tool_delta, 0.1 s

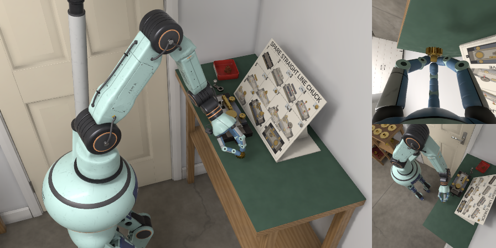R 194 1129 1025, 59 63 -50, 79 -34 50, 5, tips 0 -16 146, 10 7 146, -3 2 141. Base. Camera 1215, 0 70 72, 100 1 0

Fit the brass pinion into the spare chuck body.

R522518468488506488495t500511494i489488491m505497496 B500500500
